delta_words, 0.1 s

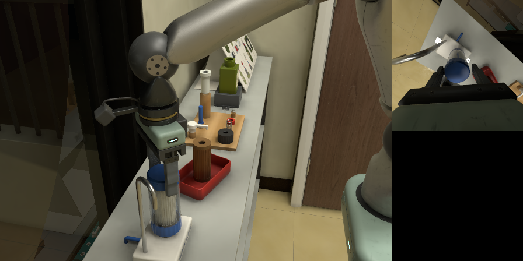R -64 411 554, 0 100 0, -45 0 89, 68. Camera 559, -1 49 87, 100 1 0

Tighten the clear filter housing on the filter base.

R near 1 ccw 4
